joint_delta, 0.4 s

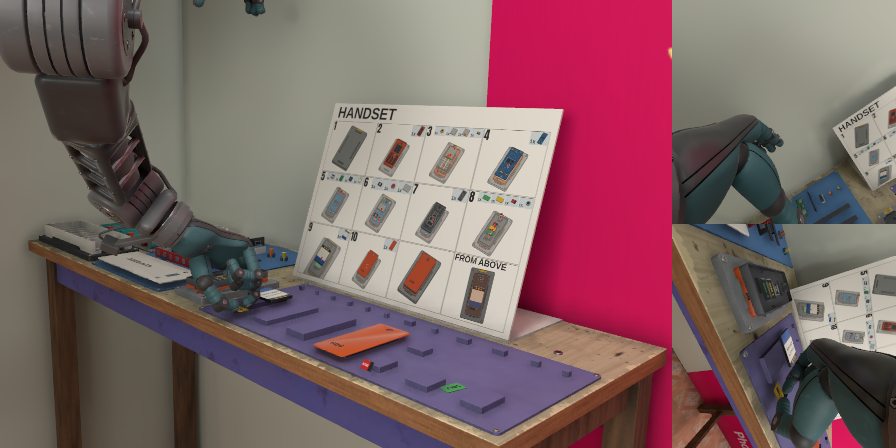R joints -36 37 -43 113 -59 -69 58, 190 -264 11, 12 -58 -80, 99 17 3, 2, tips 18 34 106, 18 58 109, 6 44 65, -10 42 58. L joints 102 20 -88 134 68 -101 111, 340 -21 445, 0 0 -100, -100 0 0, 96, tips 15 12 123, 21 -106 124, 4 -106 125, -13 -107 122. Torso joints 561. Base. Camera -343 -997 296, 68 71 -18, 73 -69 2

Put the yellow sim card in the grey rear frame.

R496504503514504494491498t500502499i501497497m500501501r500500502 B500500500
